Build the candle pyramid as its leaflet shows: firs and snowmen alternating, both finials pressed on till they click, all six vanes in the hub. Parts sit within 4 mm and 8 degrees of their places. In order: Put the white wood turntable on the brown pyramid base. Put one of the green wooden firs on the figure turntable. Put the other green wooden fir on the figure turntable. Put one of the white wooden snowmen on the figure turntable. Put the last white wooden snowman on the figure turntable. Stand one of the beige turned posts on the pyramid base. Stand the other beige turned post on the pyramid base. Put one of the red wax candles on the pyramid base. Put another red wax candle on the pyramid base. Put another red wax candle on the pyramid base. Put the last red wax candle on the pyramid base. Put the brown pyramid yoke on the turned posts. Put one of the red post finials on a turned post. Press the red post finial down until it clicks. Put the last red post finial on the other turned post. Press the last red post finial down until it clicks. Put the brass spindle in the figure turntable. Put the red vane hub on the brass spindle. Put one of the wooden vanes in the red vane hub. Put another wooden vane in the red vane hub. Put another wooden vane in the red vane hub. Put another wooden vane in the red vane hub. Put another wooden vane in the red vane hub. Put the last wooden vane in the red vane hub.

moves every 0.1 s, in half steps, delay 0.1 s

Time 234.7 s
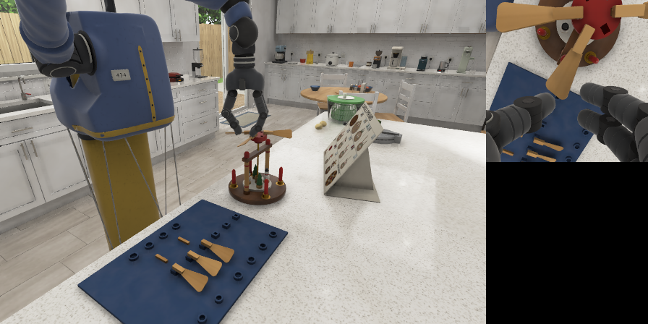C525 R500566447502600500600498491024t500476677i515523678m485523678e399451406

R476512444502464499500e463504475
R476514441500462500500
R476516441500462500500
R476518441500464500500
R477520443500464500500
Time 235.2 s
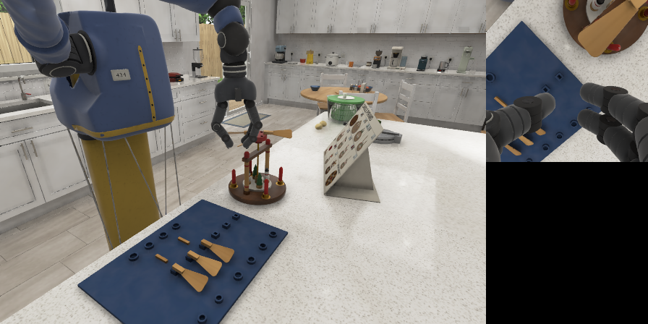C525 R494571431502600503597497525024t500476677i515523678m485523678e390452400

R476522444501462502500e475506485
R476524444501462502500e478508486
R475528442500464500500e480512485
R477534443500464500500e484514484
R477538443500462500500e488516486
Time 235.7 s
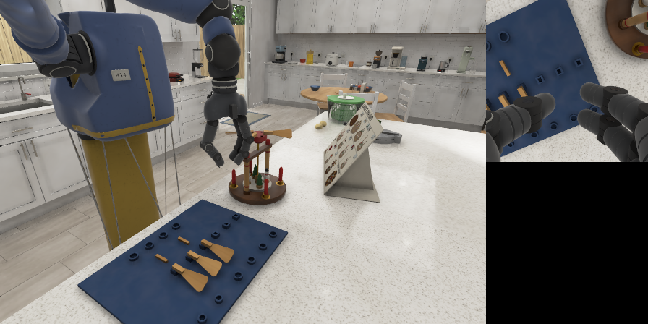C525 R488578416501600505583496555024t500476677i515523678m485523678e384454396

R477542443501462502500e490526482
R476552441501464502500e490552471
R477562443500464500500e492562467
R479572449500466500500e494578463
R481576455498472501500e501572470
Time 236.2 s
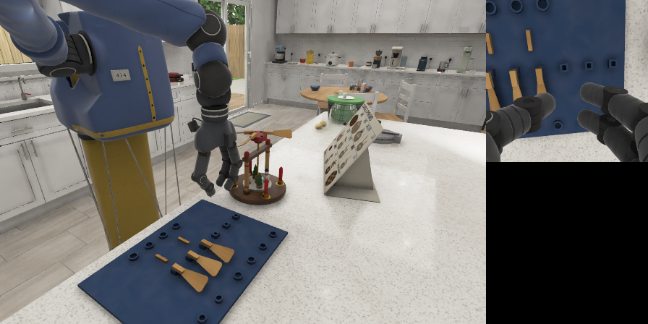C525 R482592400498600507560495580024t500476677i515523678m485523678e381466389

R483582465498478501500e511562480
R490582475498482501500e509566482
R493582486498488501500e507580478
R494576492499494498500
R498554497499496498500
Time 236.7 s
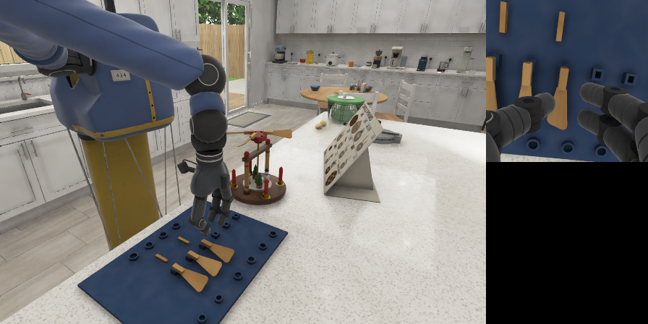C525 R479614392496600507546496589024t500476677i515523678m485523678e382483384

R498532501
R501512504
hold
hold
hold
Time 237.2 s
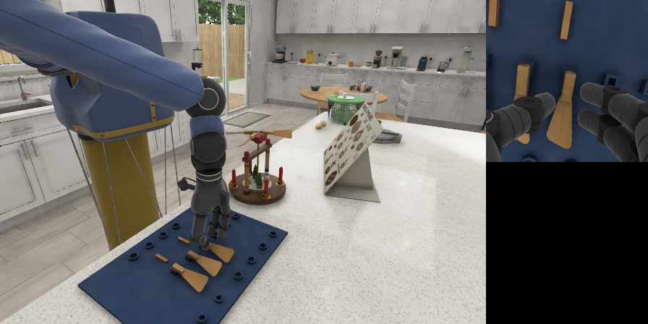C525 R478621392496600506545496589024t500476677i515523678m485523678e383486384

hold
hold
hold
R501494502
hold
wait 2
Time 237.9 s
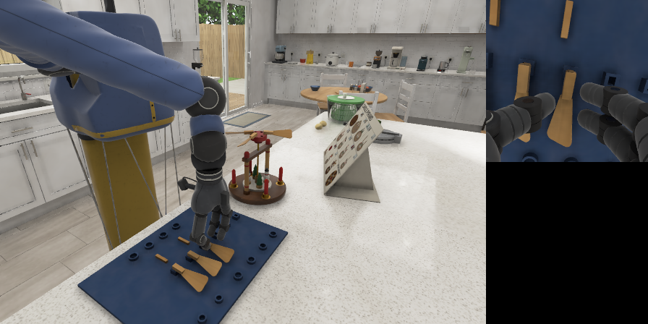C525 R479621391496600506545496589024t500476677i515523678m485523678e383485384

R499504506
R499512506t500503500i500497500m500497500
R499516506t500504498i500497499m500497499
R499514503t500502500i500497500m500497500
R499508503t500501500
hold
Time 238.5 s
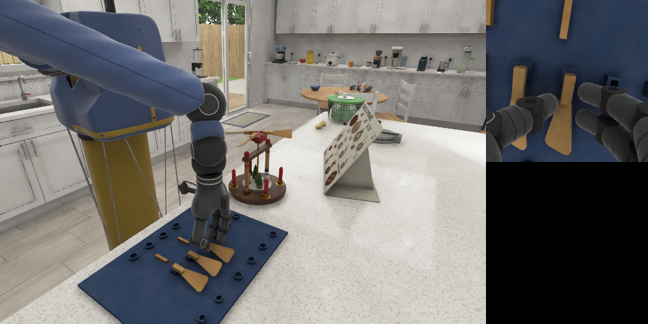C525 R478624392496600507545496589019t500479676i515520678m485520678e383488383

hold
hold
R501500504t500505500i500495500m500495500
R501502504
Rt500505500i500494500m500495500
Rt500500499i500498500m500499500
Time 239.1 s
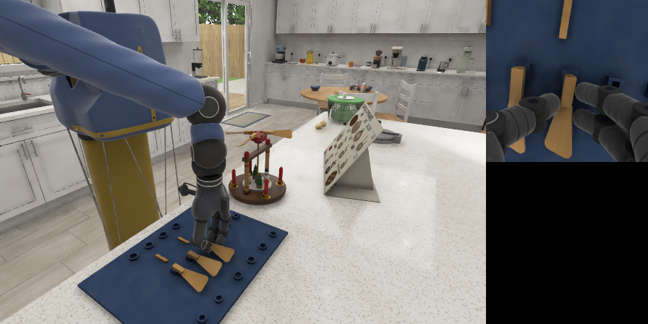C525 R478625392496600506545496589012t500482677i515516678m485516678e384488383

Rt500504499i500498499m500497499
Rt500506497i500496498m500496498
hold
Rt500506498m500496498
hold
R499496503499500498500
R499494503498500497500
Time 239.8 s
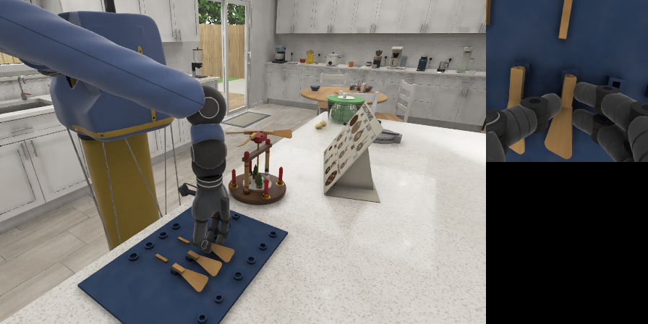C525 R478625392496600506545496589010t500483677i515515678m485516678e383488383

R498492504497500495500
R498486504497500495500
R498480504
R499476503
R499478503
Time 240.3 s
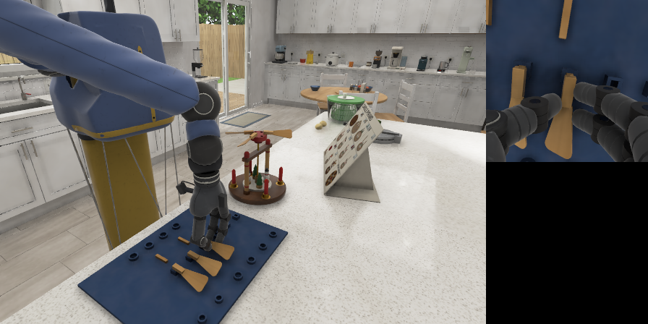C525 R478622392500600504544496590010t500483677i515515678m485516678e380487382

R499486503
hold
hold
R501484504
R501468504e501482504
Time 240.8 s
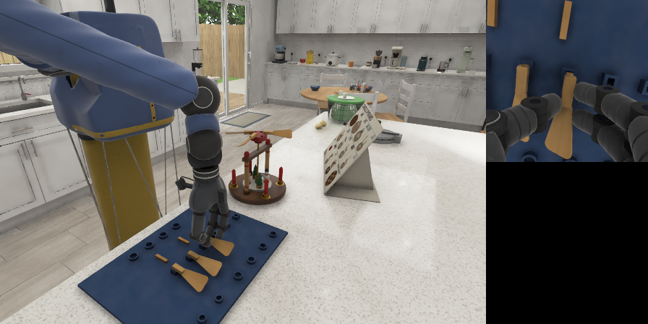C525 R478620392499600505545496589010t500483677i515515678m485516678e380486382

R503440508500498500500
R506420515500494500500
R509404528500490500500
R513396537500484500500e501442519
R520398550500478500500e513440525
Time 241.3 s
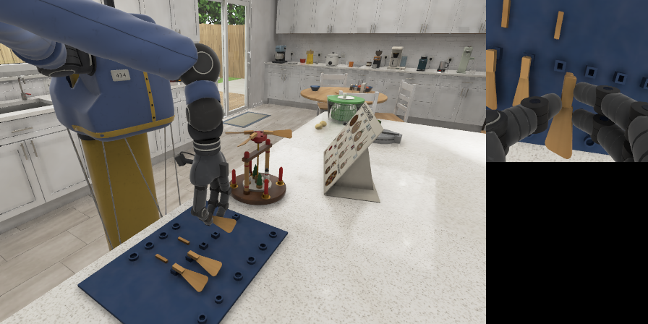C525 R480600396500600504538496592010t500483677i515515678m485516678e378473385

R527404559500472500500e519444528
R532414570500466500500e527448532
R533422577500464500500e531450534
R534434581502462499500e534456535
R535442583502462499500
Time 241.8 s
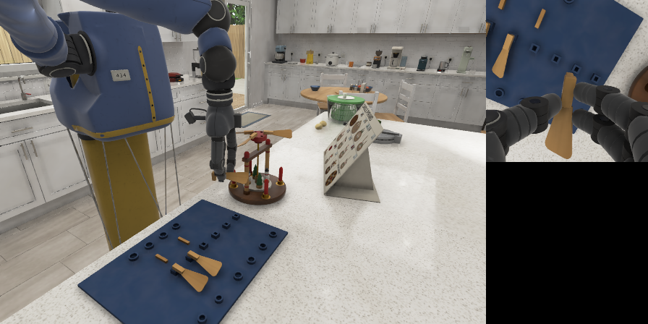C525 R488579414500600505509495599010t500483677i515515678m485516678e384458394

R535450583501460497500
R534456584501460497500
R534462581502462499500
R535466583502462499500e543474538
R535470583502462499500e545474540
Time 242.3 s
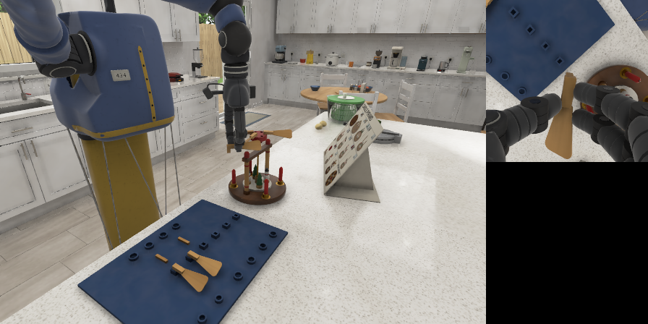C525 R497568434500600505474495596010t500483677i515515678m485516678e394450404

R535472583502460499500e545478540
R535474583503460498500e543484538
R535478583503462498500e543486541
R534480581502462499500
R535480583502462499500
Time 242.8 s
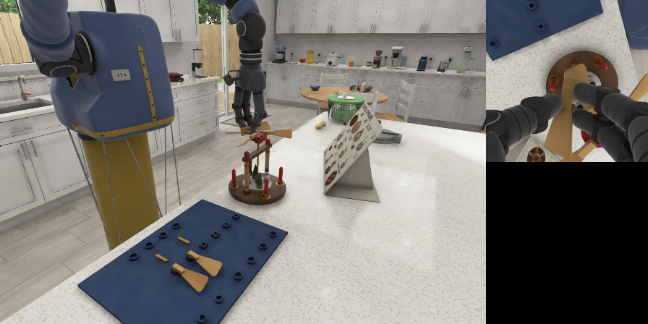C525 R506562455499600507442494581010t500483677i515515678m485516678e406444415

R535478583503462498500
R535480583503460498500
R534488581502460499500
R534498581502462499500e552494554
R530522572502468499500e550506544
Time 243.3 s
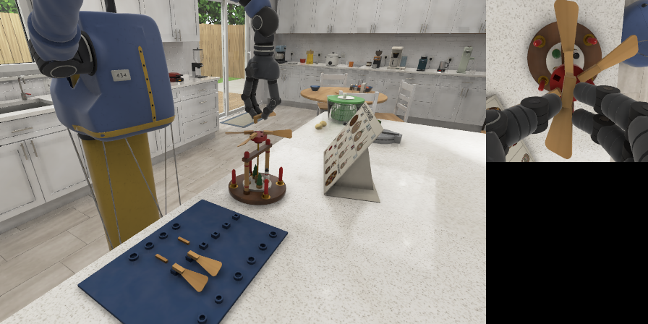C525 R515559476497600508417493556010t500483677i515515678m485516678e418440429

R524542556502476499500
R513544530502486499500
R505532511
R498514504
hold
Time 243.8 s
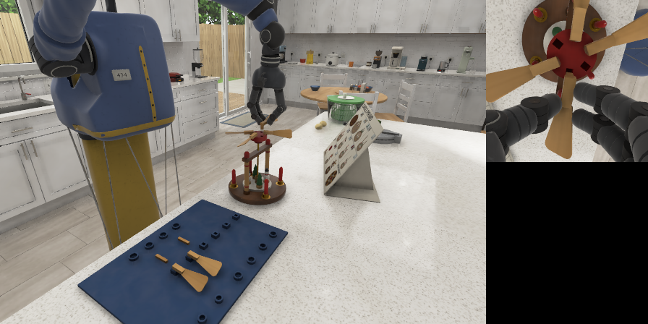C525 R519568483496600509411493546010t500483677i515515678m485516678e424444432

R498498504
hold
hold
hold
R500504500500498500500
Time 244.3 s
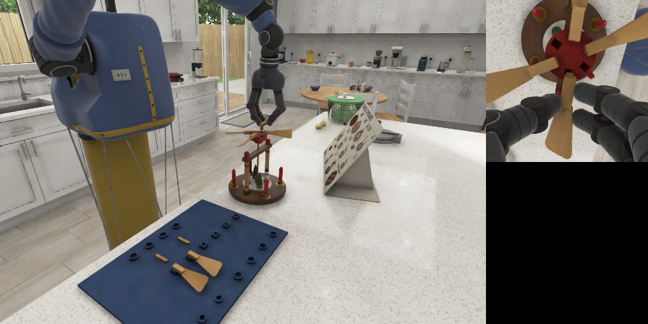C525 R518568483497600509411493546010t500483677i515515678m485516678e424444432

R500508500
R498510501
R499508503
hold
hold
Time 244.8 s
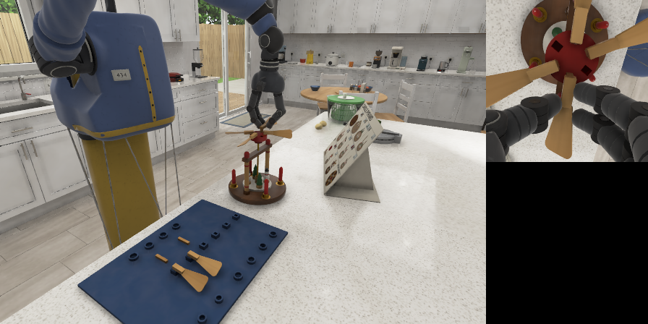C525 R518570482497600509411493545010t500483677i515515678m485516678e425446432

hold
hold
R501504504499500503500
R503510505497498507500
R503510505497500507500
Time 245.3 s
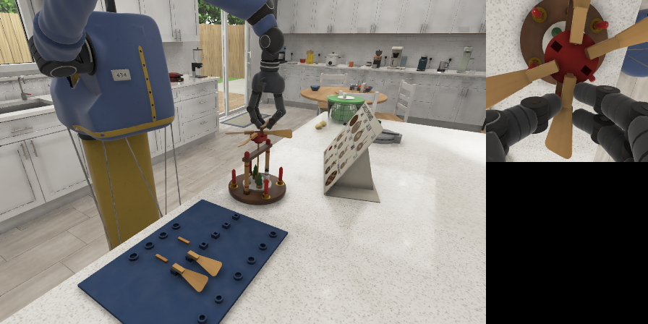C525 R519572482495599509411491545010t500483677i515515678m485516678e427446433

R505504504498506504500
R504500502497514502500
R506500501495522503500
R508502502494530502500
R511502502494536502500
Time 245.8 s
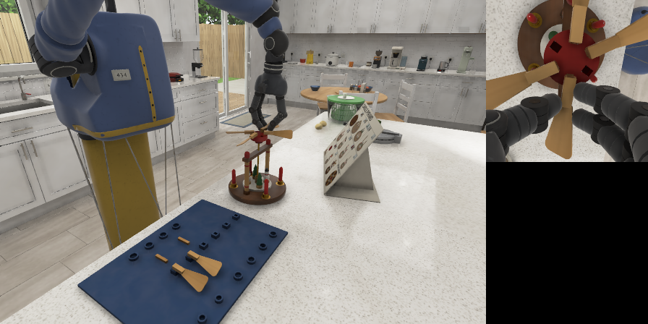C525 R520573482493600507419490558010t500483677i515515678m485516678e430448435

R512502499494538502500e516514509
R510500498494538502500
R508498494496538501500
R509498492498538501500
R506498488500538500500
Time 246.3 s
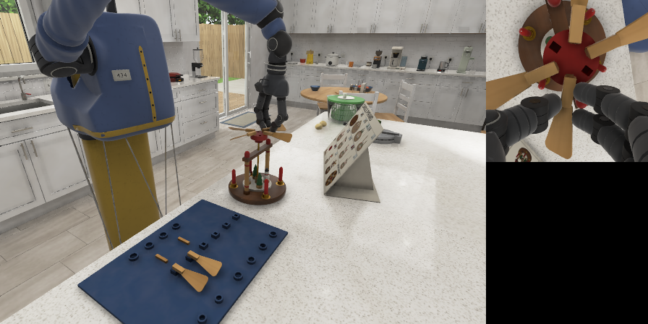C525 R523573480493600505444492582010t500483677i515515678m485516678e431452434

R505498487500538500500
R504498488500538500500
R505498489500538500500
R502498489500540500500
R501498487500538500500e496516483
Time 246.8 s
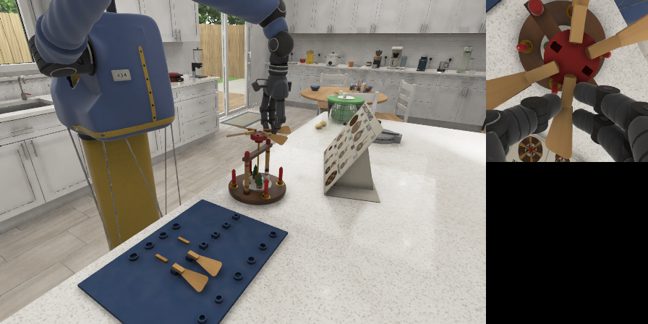C525 R524573476495600507475492597010t500483677i515515678m485516678e430457428

R499498488499536498500
R499498491499532498500
R499498496500522500500
R501498497498514501500t500504499m500497500
Rt500501500i500499500m500499500
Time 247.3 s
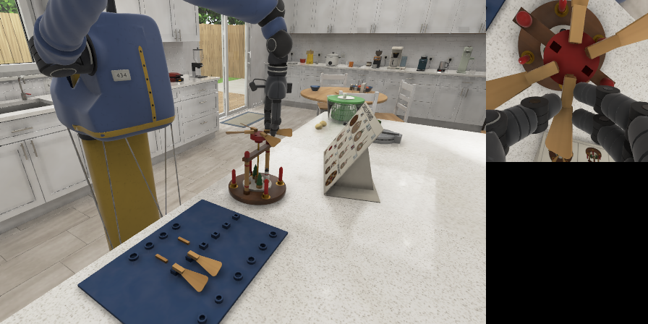C525 R524573473497600508500492600011t500483677i515515678m485516678e428459425

R501498504500502500500t500499500i500501500m500501500
R499498503t500498500i500502500m500502500
Rt500497500i500504500m500503500
hold
hold
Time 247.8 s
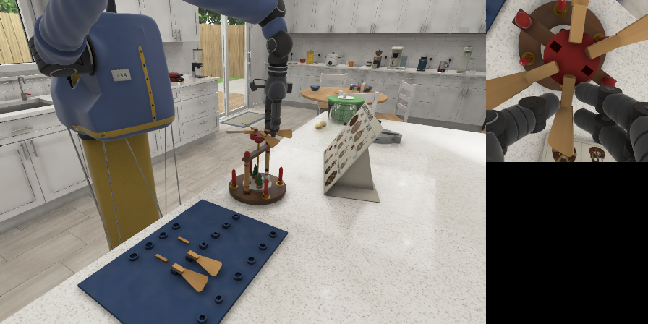C525 R524573473497600508501492600017t500480677i515519678m485519679e428459425

hold
hold
hold
hold
R499486503
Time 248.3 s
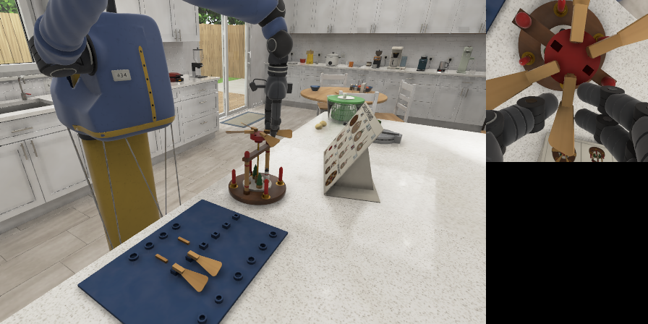C525 R524573473497600508501492600018t500479677i515520678m485520679e428459425

R499474503
R496456498e491468511
R489446488498502501500t500497500i500503500m500503500e480446516
R472456456498508501500e462452495
R454480427498512501500e448480463
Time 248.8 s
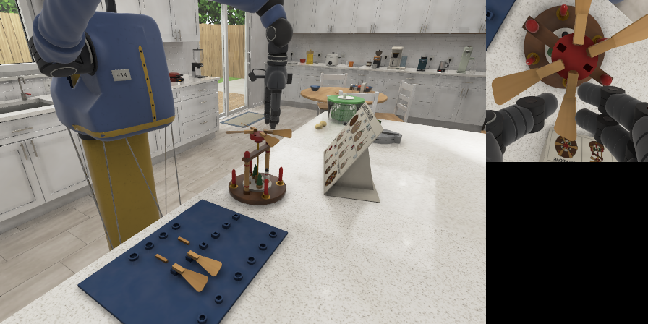C525 R522564469497600507503493600022t500477677i515522678m485521679e423450426

R447508406500514500500e443506442
R446524404498514501500t500499499e447516442
R448534407499516503500e451522444
R447534413499516503500
R447534413497514502500
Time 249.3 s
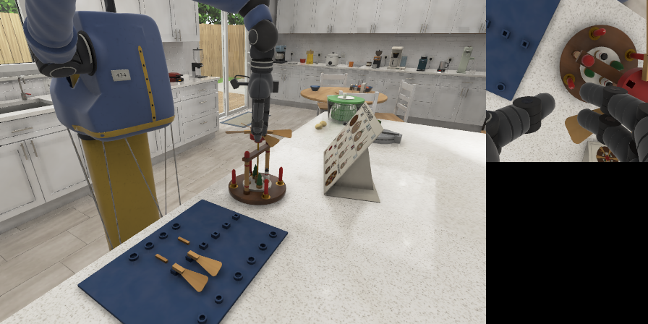C525 R508570444497600507516493598025t500476676i515523678m485522679e407453410

R446534411497514502500
R446534408497514502500e449524455
R446534408498516501500e449522458
R447532410498516501500
R447532410497514502500
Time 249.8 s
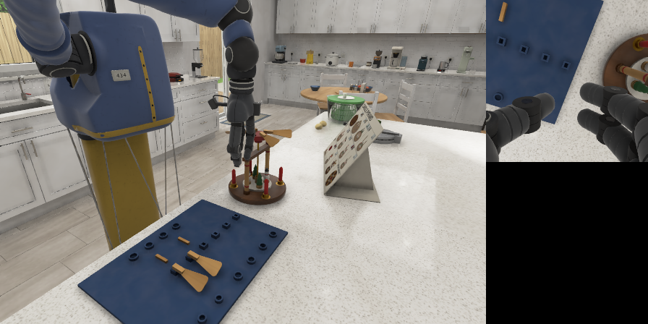C525 R494579420497600506529495595025t500476676i515523678m485522679e393458398

R447536410497514502500
R449538412498514501500e457528466
R450544413498514501500e460528470
R453548418498514501500
R454558427497512502500
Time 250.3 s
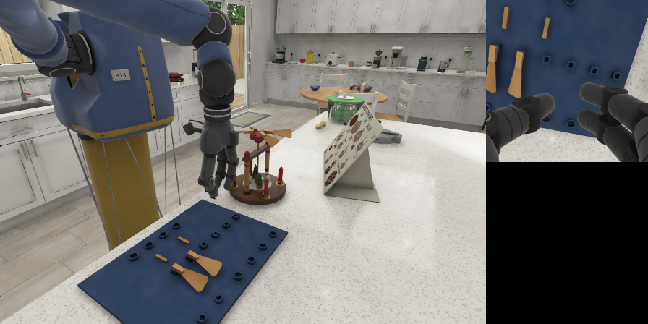C525 R481591396496600506541496591025t500476676i515523678m485522679e381466389

R459564434497510502500
R466574443498510501500
R474578455498508501500
R481582469e496572476
R487578482497502499500e497576478
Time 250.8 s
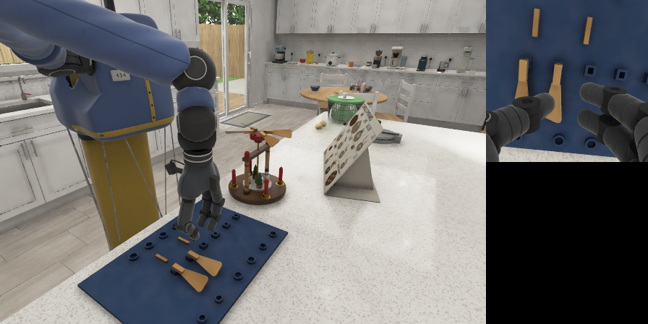C525 R473611382495600506548497588025t500476676i515523678m485522679e377479383

R493562493e500556486
R497538499499502498500
R499514503
hold
hold
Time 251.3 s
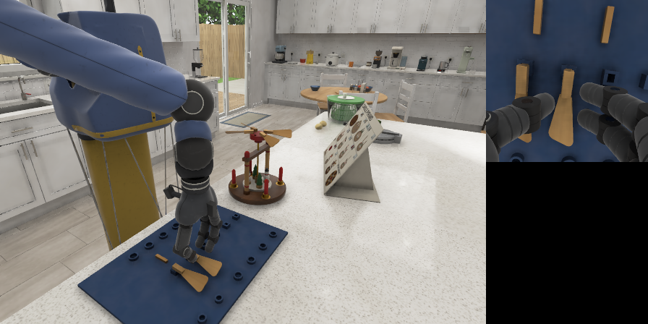C525 R472620381496600505549497587025t500476676i515523678m485522679e376487381

R499504503
R499512503t500503500i500497499m500497499
R499516503t500502500
R499514503t500502501i500497500
R501508504t500501500i500498500m500498500
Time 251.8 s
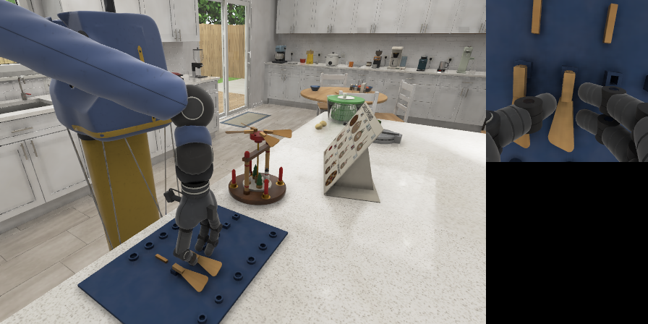C525 R472624380496600505549498587020t500478676i515520678m485520678e377489381

Rt500504498i500496499m500496499
Rt500501500i500499500m500500501
Ri500501500m500501500
Rt500502501i500497501m500497501
R499500503t500504500m500495500
R498502504t500505500i500495500
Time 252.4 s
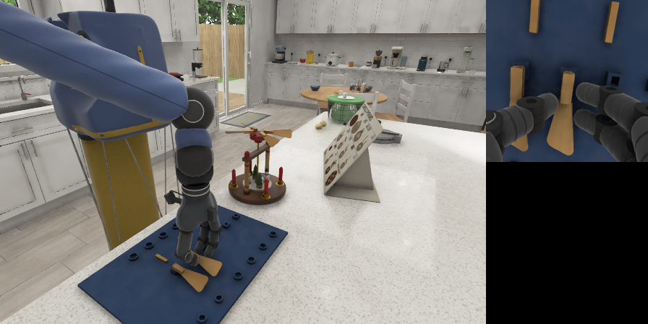C525 R472625381496600505549497587014t500481677i515517678m485517678e377489381

Rt500501500i500494500m500499500
Rt500499500i500494500
R499498503t500503499i500498499m500496499
Rt500506498m500495498
hold
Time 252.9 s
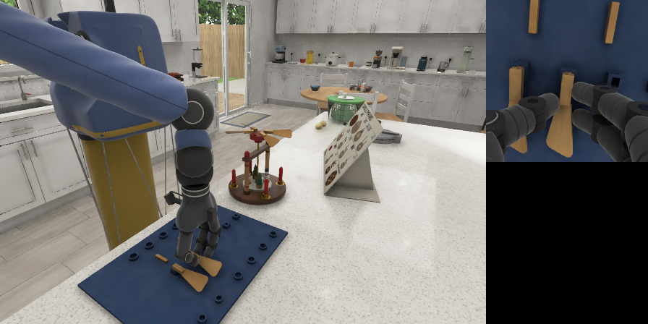C525 R472625381496600505549497587011t500482677i515514678m485516679e377490380

Ri500497498
hold
R499496503497500499500
R499494503496500498500i500497499
R498490504497500495500
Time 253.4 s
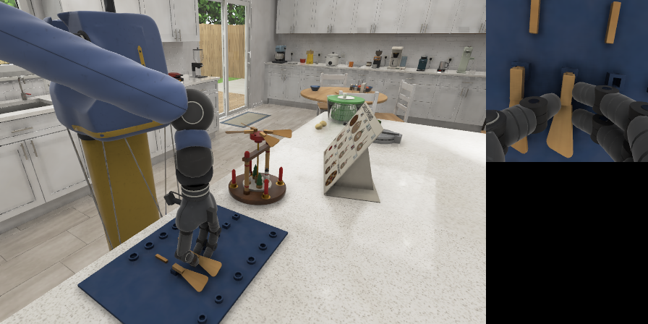C525 R472625381496600504549498587011t500482677i515514678m485516678e376489380

R498486504497500495500
R498480504
R499478503
R499478503
R501484504
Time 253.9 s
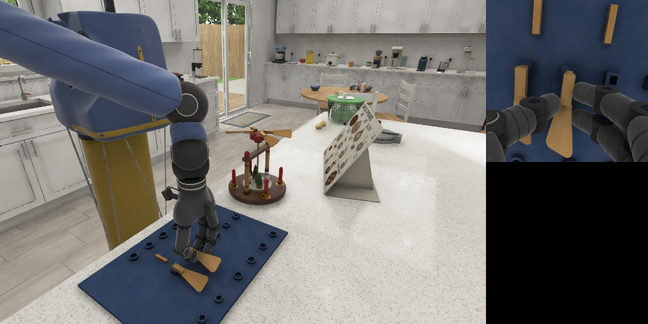C525 R471621381499600502549499587011t500482677i515514678m485516678e373487380

hold
hold
hold
R502492510500504500500
R508484522500510500500
R515472539500518500500e511492505
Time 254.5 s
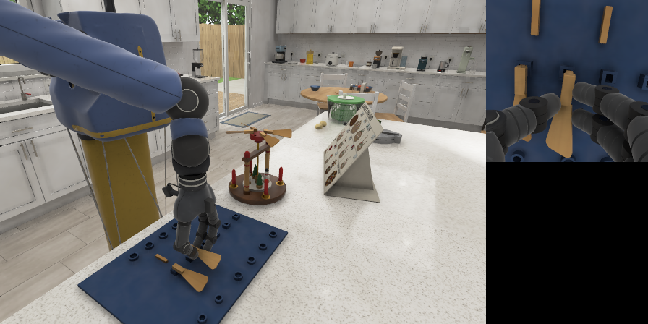C525 R472619382499600503551498586011t500482677i515514678m485516678e374487380

R521462556500526500500e515490507
R528452568500534500500e521488510
R528448573500538500500e524492510
R531444576500540500500e525488512
R531448576500540500500e529488514
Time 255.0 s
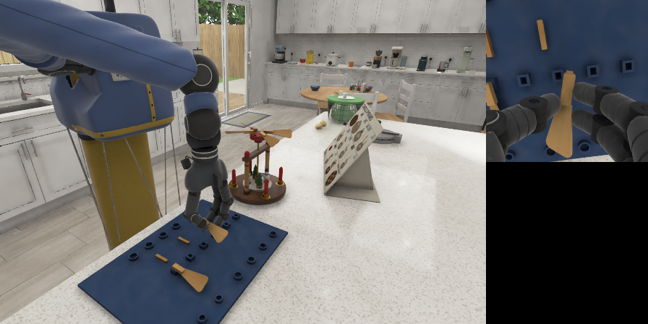C525 R479608399500600502575499567011t500482677i515514678m485516678e378482383

R531448576498540501500
R529448577498540501500
R532446578500540500500e539468524
R531446576501538502500e543450534
R531444576501538502500e542458532
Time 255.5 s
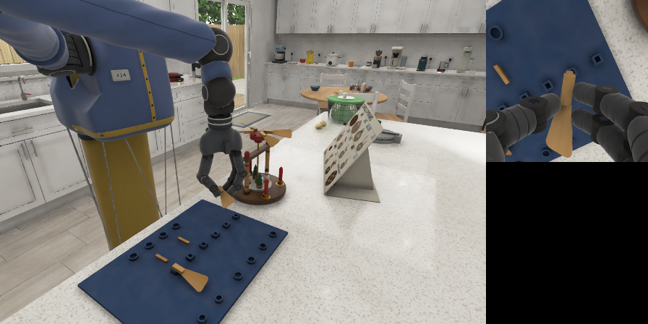C525 R487595418500600501593500536011t500482677i515514678m485516678e387474389

R529448577500540500500e538458534
R531448576500540500500e540450540
R531448576501540502500e541460538
R532446578501540502500e538470534
R531446576500538500500e538456544
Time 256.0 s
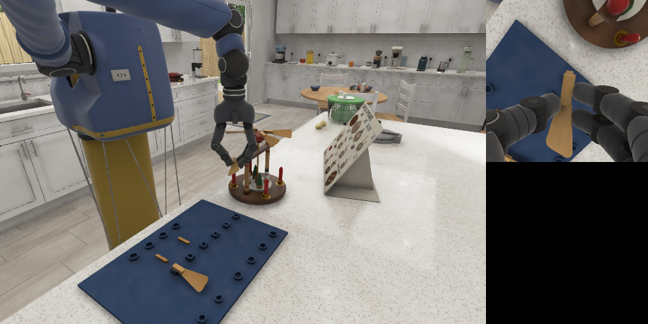C525 R495581437500600501600500500011t500482677i515514678m485516678e398462399

R529446577500538500500e537454547
R529446577500540500500e537470540
R529448577501540502500e538486534
R531450576501538502500e541490535
R529464570501536502500e538484537
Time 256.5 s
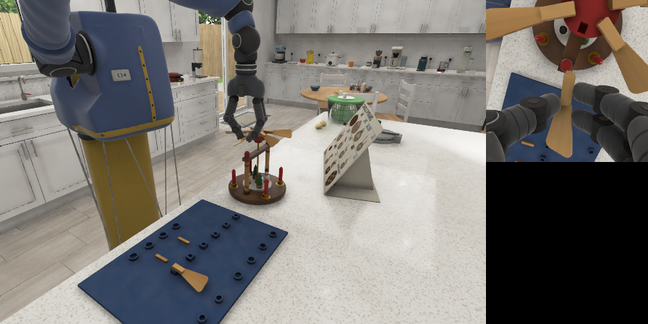C525 R503568456499600500594501466011t500482677i515514678m485516678e408454410

R525482561500532500500e532472543
R516502540500520500500e522484528
R505516518e513504508
R501516504
hold
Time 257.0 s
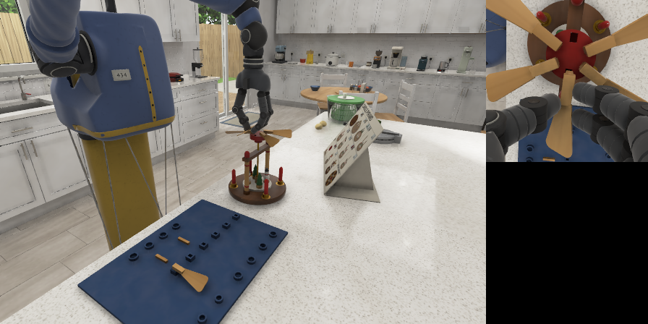C525 R506569464499600500587501451011t500482677i515514678m485516678e413451416

hold
hold
hold
hold
R499502503501502502500
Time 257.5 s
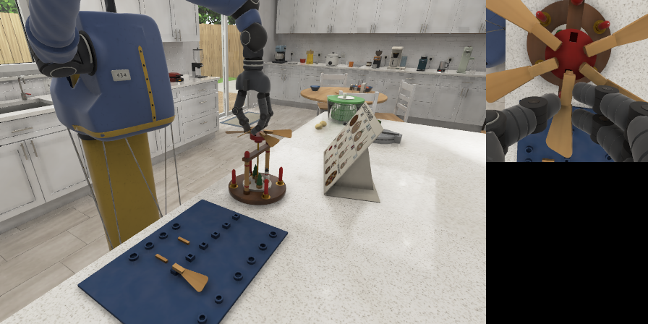C525 R506569464499600501588501452011t500482677i515514678m485516678e413451416

R498508504
R499510506
R501508504
hold
hold
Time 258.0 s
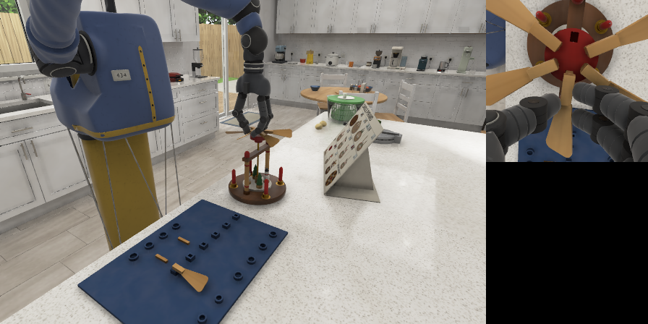C525 R506571464498600501587502451011t500482677i515514678m485516678e414452416

hold
hold
R499502503
R501504504501500502500t500504499i500498500m500498500
R501506504t500501500i500499500m500499500
R502506503t500499500i500501500m500501500
